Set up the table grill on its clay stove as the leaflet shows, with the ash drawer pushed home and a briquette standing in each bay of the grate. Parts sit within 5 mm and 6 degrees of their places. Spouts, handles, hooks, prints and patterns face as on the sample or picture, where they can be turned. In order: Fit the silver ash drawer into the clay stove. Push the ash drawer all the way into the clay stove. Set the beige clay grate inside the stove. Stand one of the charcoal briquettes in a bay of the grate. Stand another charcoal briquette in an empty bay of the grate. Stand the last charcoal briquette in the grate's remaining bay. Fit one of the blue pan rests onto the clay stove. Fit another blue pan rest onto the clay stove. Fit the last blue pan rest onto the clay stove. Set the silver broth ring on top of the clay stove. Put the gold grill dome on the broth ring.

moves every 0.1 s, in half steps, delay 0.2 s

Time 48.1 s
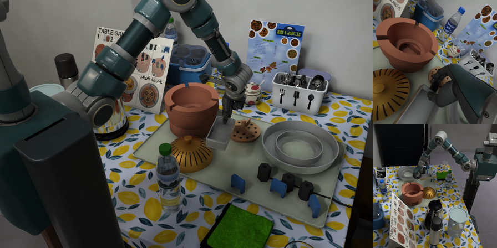C537 R525674485486598488516514598025t516527624i523564624m505570625r490542557l478541551e488557453

R415452552500468500500
R410466558500470500500
R410478560500470502500
R410486564500470502500
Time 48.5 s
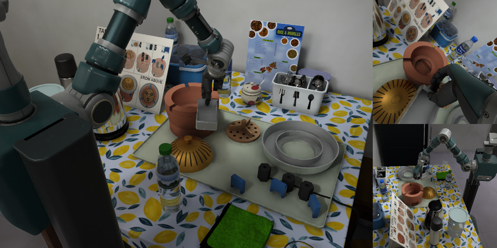C537 R508661495489598485493515599025t516527624i523563624m505570625r490542556l478541551e474547455

R409490566500470502500
R407492566500472500500
R407494566502472500500t499527490i499493498r500501499
R407494566502472502500
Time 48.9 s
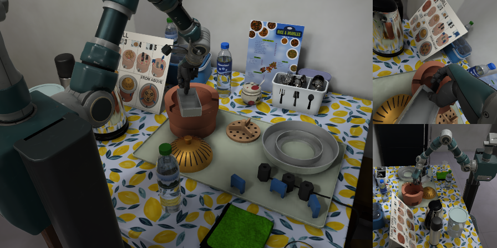C537 R489659509492598482471515594025t516527624i523563624m505570625r490542556l478541551e465545459

R410496564500472502500
R410498564500472500500
R410498564500472500500
R410498564500470500500
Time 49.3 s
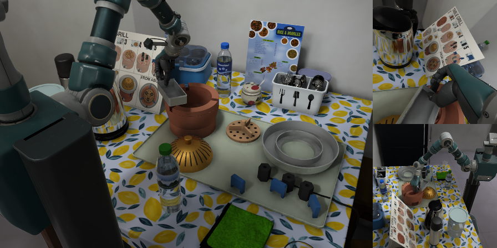C537 R469658524496598481452515586025t515527624i524563624m505571625r490543556l478541551e457546466

R410500564502470502500
R412504562502470502500
R414512558500468500500
R416526554500468500500
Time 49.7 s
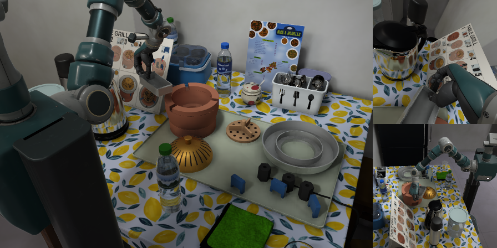C537 R449658539500598481433514573025t515527624i524563624m505571625r490543556l478541551e449551474

R430546542502468500500e475566552
R447564525502468500500
R472580503502468500500
R493590485502470500500
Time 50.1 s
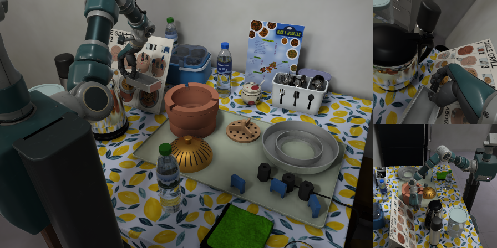C537 R433666550505598482418515555025t515527624i524563624m505571625r490543556l478541551e442562484

R507586473500476500500
R511574469500482500500
R510550475502486500500
R508532483500492500500
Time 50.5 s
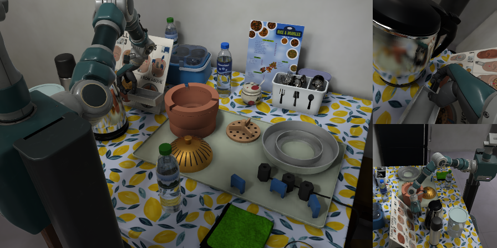C537 R432685547509598483408514537025t515527624i524563624m505571625r490543556l478541551e444575491

R503520488500496500500t499526490m500481492
R501516494
R500508496
R500504496
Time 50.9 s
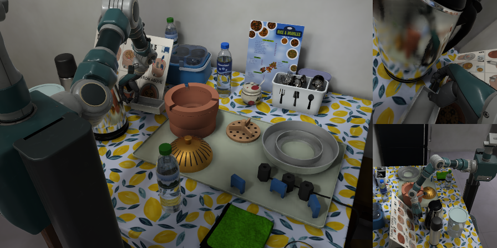C537 R433693545509598485406514531025t515527624i524563624m505571625r490543556l478541551e447581493

R500500496
hold
hold
hold
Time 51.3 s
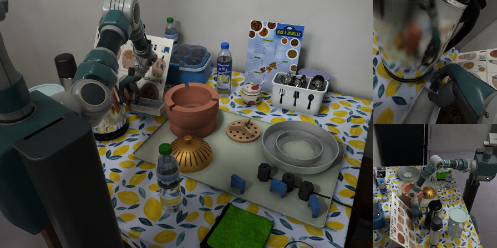C537 R433694545509598485406514532025t514527623i524563624m505571625r490543556l478541551e448582494

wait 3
R502496496
R504496496
hold
R500496496
hold
hold
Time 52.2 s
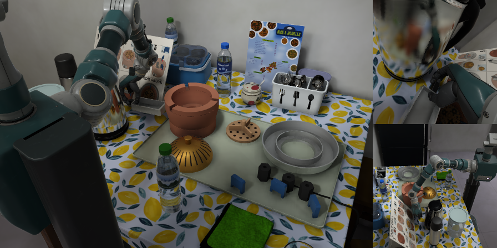C537 R433694545509598485406514532025t514527623i524563624m505571625r490543556l478541551e448582494

R501498494500500498500
R503500494502498498500
R505504492504496496500m501480491
R507508491506494497500
R507510489508492497500
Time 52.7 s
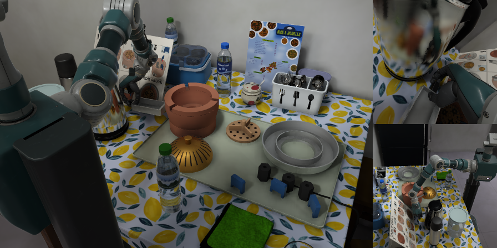C537 R434694544510598486406514531025t514527623i524563624m505571625r490543556l478541551e448582493

R509512489508492497500
R507516489506496497500t502527490m499481492
R507522489502498498500
R507522491
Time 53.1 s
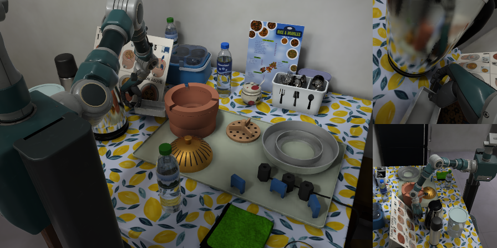C537 R436697543513599492405515527025t514527623i524563624m507571625r490543556l478541551e450582493

R511518491
R509508491
R507500491
hold
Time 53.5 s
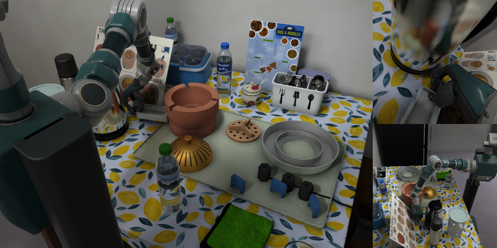C537 R437702541513599492405515526025t514527623i524563624m507571625r490543556l478541551e452585494

hold
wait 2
R500498496500500498500
R500498496500502496500t503527491m499480492
hold
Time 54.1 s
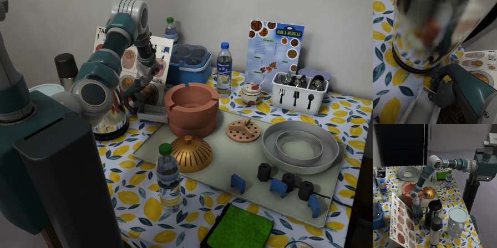C537 R438702541513599492405515526025t514527623i524563624m507571625r490543556l478541551e453585493

R502498496498504498500
R507498495
R513498493
R517498492500500498500
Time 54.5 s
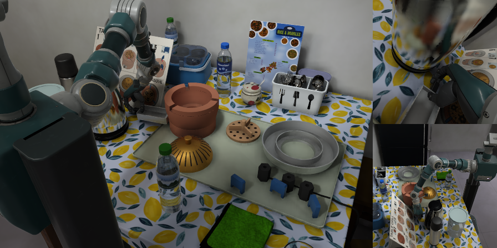C537 R438703541515599491405517528025t516527624i524563624m506571624r490543556l478541551e452585494

R519496492
R519496492
R521498490
R521498488
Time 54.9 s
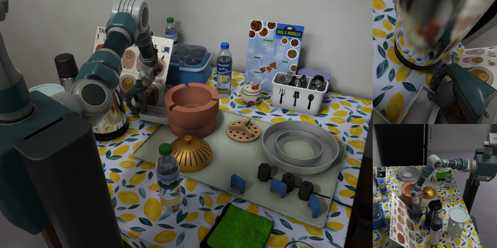C537 R441702540515599491406517528025t516527624i524563624m506571624r490543556l478541551e454584493

R517498490
R511498491
R507498495t498526490
hold
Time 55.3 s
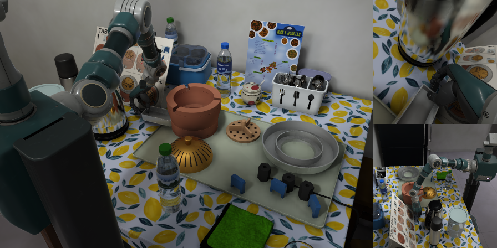C537 R445703539515599491406517528024t517528624i524564624m506571624r490543556l478541551e456584492

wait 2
R498498496
R496498496
R492498497
R488496501
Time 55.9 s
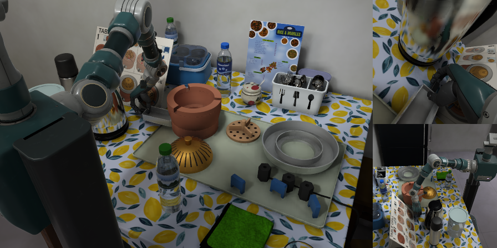C537 R445703539515598491406517529024t517528624i524564624m506571624r490543556l478541551e456584492

R488496501500496500500
R492496497500494500500
R494496495500490500500
R495496493502488500500
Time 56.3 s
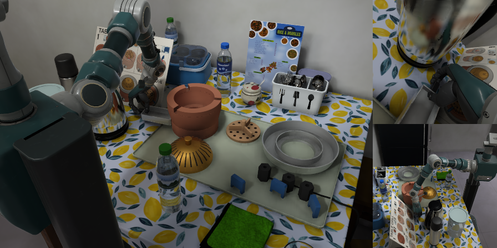C537 R443703539515598491405517527025t516527624i524563624m506571624r490543556l478541551e455584493

R497496494502490500500
R499496494500490500500
R499498494500492500500t498526490i498494498m500480491
R498498496500494498500
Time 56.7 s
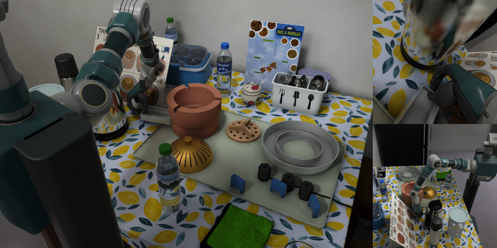C537 R442702539515599493403516521025t516528624i524563624m506571624r490543556l478541551e455584493

hold
hold
R500496496500500500500
hold
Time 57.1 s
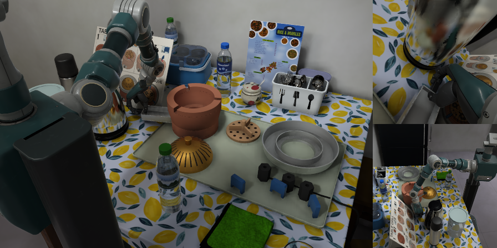C537 R442702538516599494403517516025t515527624i524563624m506571624r490543556l478541551e454585493

hold
R500498496
R500498496500502500500
R501498494500506498500
R501498494500508498500
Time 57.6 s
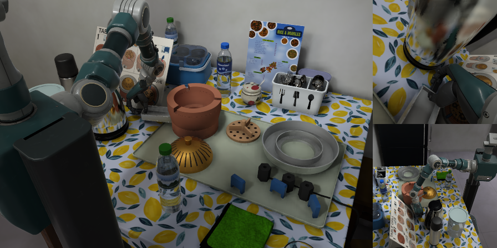C537 R442702538516599494403516516025t515527624i524563624m507571624r490543556l478541551e454585493

R499498494498506498500
R499498494498506500500
R499498494498508500500
R501498492500508498500
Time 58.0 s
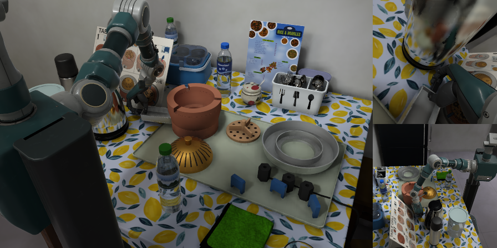C537 R442703538516598492404517520025t515527624i524563624m507571624r490543556l478541551e454584493

R501498494500504498500
R500498496500502498500t500527490i498495499m499480492
hold
hold
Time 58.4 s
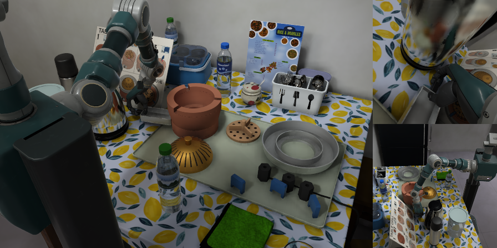C537 R442703537516598491405518525025t515527624i524563624m507571624r490543556l478541551e454584493

R500496496500500500500
hold
hold
hold
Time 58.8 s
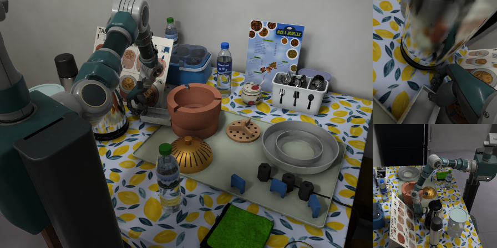C537 R442703537516598491405518525025t515527624i523563624m506571624r490543556l478541551e454584493

hold
R505498494
R509498493
R513496491500498500500
R515496489500496500500
R515498489
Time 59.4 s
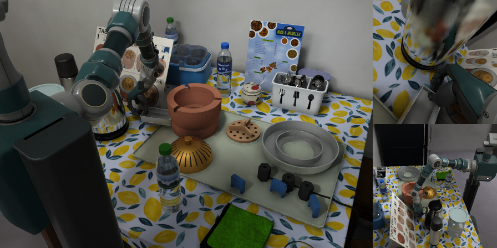C537 R443703537516598491405518525025t515527624i523563624m506571624r490543556l478541551e455584493

R511498487500496498500
R511496487500494498500
R513496487500494500500e500504502
R513498487500494500500
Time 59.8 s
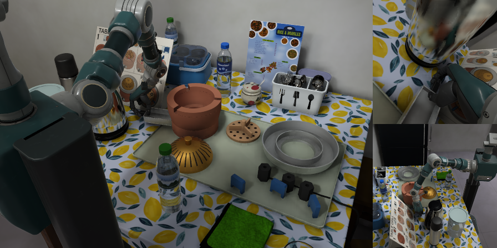C537 R445703535516598491404518523025t515527624i523563624m506571624r490543556l478541551e457583492

R513498487500494498500
R511498487498494498500
R509498489
R505496492500498500500
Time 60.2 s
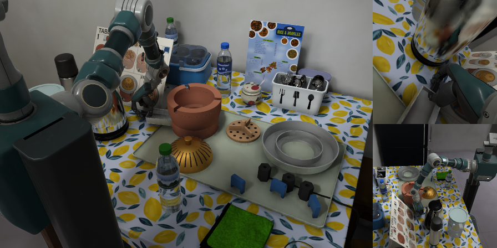C537 R448703533516598492403518518025t515527624i523563624m505571624r490543556l478541551e457583492

R503496494
hold
hold
hold
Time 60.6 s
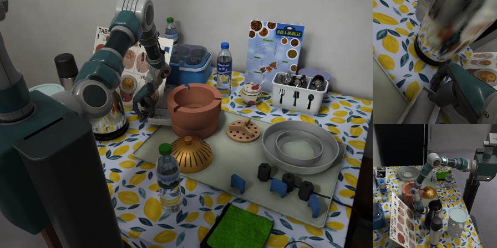C537 R449703532517598492403518516025t515527624i523563624m505571624r490543556l478541551e458583492

R504498496
R513498495
R525498490
R533500489
R537500487
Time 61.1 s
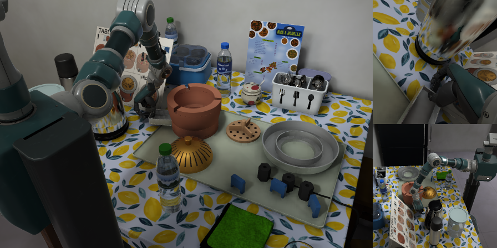C537 R451703531516598492403518516025t515527624i523563624m505571624r490543556l478541551e458583491

R539498490
R535498493
R528498501500504500500
R519498508500510498500
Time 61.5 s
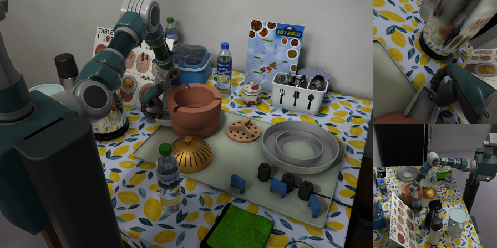C537 R459703530516598492403518516025t514527624i523563624m506571624r490543556l478541551e462583490

R513498515502512498500
R508498519502512500500
R506498517500512500500
R503498512500508500500
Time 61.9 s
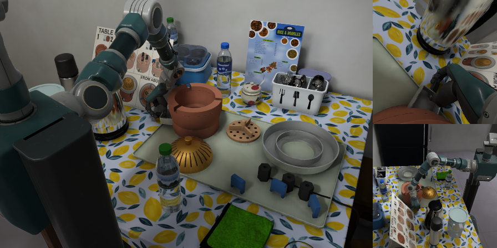C537 R463703532516598491404518523025t515527624i523563624m505571624r490543556l478541551e464584490

R501498506500504500500
R500498500
hold
R498498496502498498500
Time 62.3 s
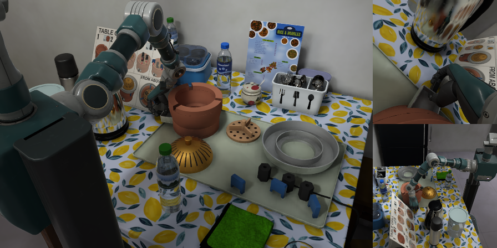C537 R463703535515598489406518528025t515527624i523563624m505571624r490543556l478541551e464586491

hold
hold
R500498496500500502500t500521493i499496499m500484494
Rt500507498i500499499m500494498
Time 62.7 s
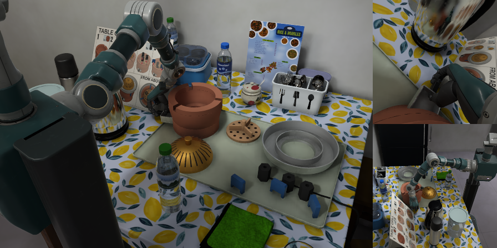C537 R463704535516598490405518527025t515527624i523563624m505571624r490543556l478541551e464586491

Rt500499500i500501500m500501500
Rt500499500i500501500
Rt500498500i500502500m500501500
Rt500498500i500503500m500502500
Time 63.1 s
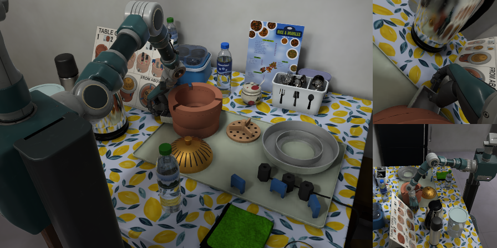C537 R463704535515598490405518527028t515526624i524564624m505572625r490543556l478541551e464586491

Rt500493500i500508501m500506500r500499501l500499501
Rt500492500i500512501m501508500r500499502l501498503
Ri500513501m501505501r500498506l500498505
Rt501497500i500507500m501501500r500499504
Ri500501500m500497500
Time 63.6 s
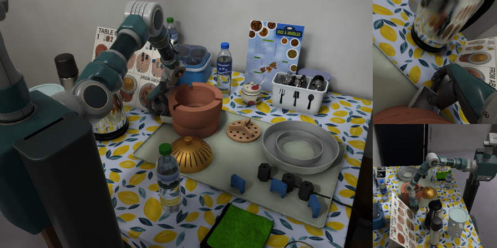C537 R463704535515598490405518527043t514519624i524574625m506579625r490542557l479540553e464586491

Ri500498500m500496500r500498503l501500502
R500496496r500498503
R498488496r500499503l501500502
R498478498r500500502l500500502
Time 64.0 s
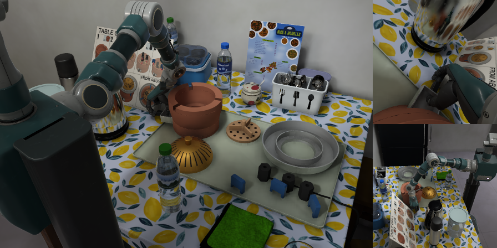C537 R463704535515598490405518527045t515517624i524577625m506577625r490540562l479539557e464586491

R492464499502498500500
R484458500t500501501r500501501l500500502
R463466507502498500500r500501501
R445482513504498502500
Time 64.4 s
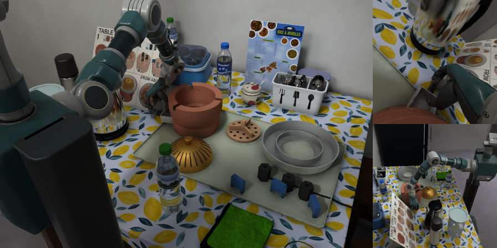C537 R462698535515598491405517526045t515517624i524576625m506576625r490539565l479539559e463582490

R438502516504498502500
R442516515504498502500
R463528511504500502500
R484536502
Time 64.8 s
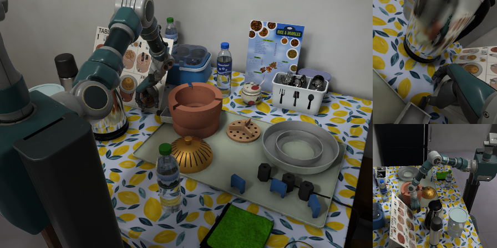C537 R451696539515599493405516525044t515518625i524576625m506576625r490540566l479539560e458579490

R496532498
R500520496
R500508496
hold
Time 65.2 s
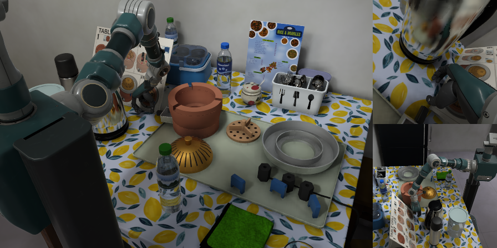C537 R447703540514599494405515526044t515518625i524576625m506576625r490540566l479539560e458585492

hold
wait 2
R502498496
R504496496
R513494495
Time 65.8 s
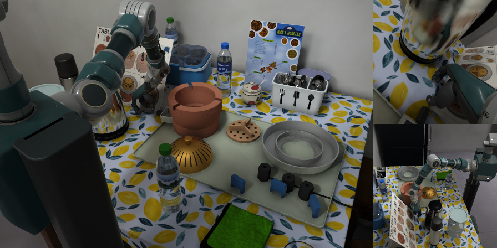C537 R447704540514599494404515526044t515518625i524576625m506576625r490540566l479539560e459586492

R519494492
R527496489
R536500485
R540502484t500498500
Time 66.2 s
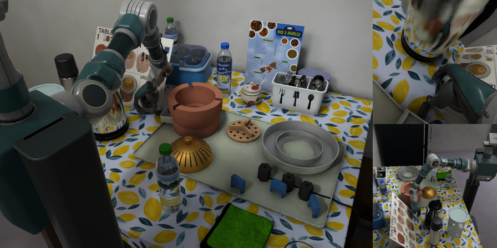C537 R450703539513599494404514526043t515519625i524576625m506576625r490540566l479539560e460585492

R542502482t499496500
R542502482t499494500e512510499
R540504484t499493500
R533504487t499493500
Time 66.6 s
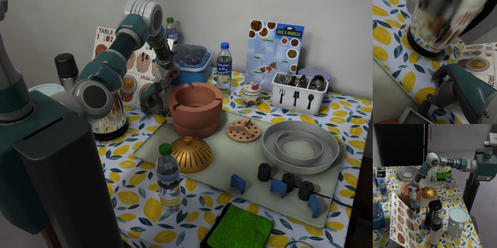C537 R458703536513599494404514526040t516522624i524576625m506576625r490540566l479539560e464585491

R525502488t499493500
R517500492
R509500493
R502500496t500494500
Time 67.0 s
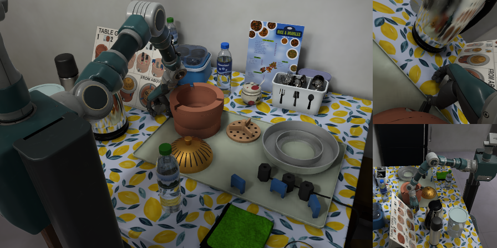C537 R464704535513599494404514526042t515519624i524576625m506576625r490540566l479539560e466586490

R496498498t500493500
R486498501
R478496502
R476494502t500499501
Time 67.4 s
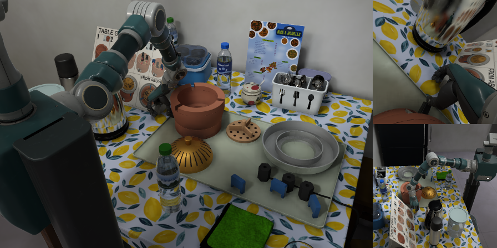C537 R464704535514599494404515526045t515516624i524576625m506576625r490540566l479539560e466586490

R482496502t501504500
R490498499
hold
Rt500502500
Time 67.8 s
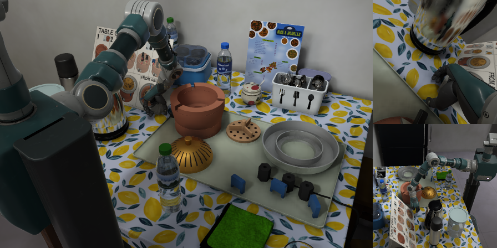C537 R460704536514599494405515526047t515514624i524576625m506576625r490540566l479539560e464585490

hold
hold
R498488498
R496476500
R494454499502500502500
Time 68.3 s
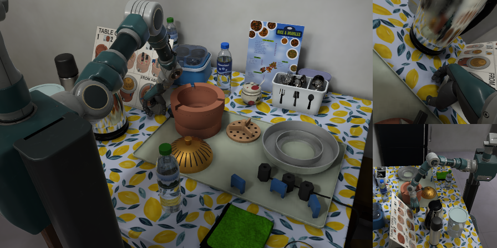C537 R459704536514599494404515526044t515517624i524576625m506576625r490540566l479539560e464585490

R494434497
R494412497502500504500
R494400495501500506500
R496404496501500506500
